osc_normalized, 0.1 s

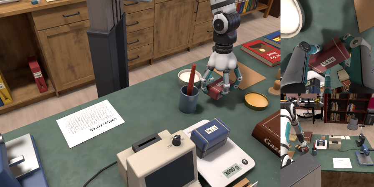R 503 -375 63, 13 -11 -99, 75 -63 17, 63, tips 0 -36 146, 61 -20 147, 22 34 146, -23 34 146, -58 -19 146. Camera 374 -1124 629, -19 73 -65, 97 24 -1

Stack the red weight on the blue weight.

[0.071, -0.070, 0.075, 0.003, -0.004, -0.007, 0.40, 0.000, 0.000, 0.000, 0.000, 0.000, 0.000, 0.000, 0.000, 0.000, 0.000, 0.000, 0.000, 0.000, 0.000, 0.000]
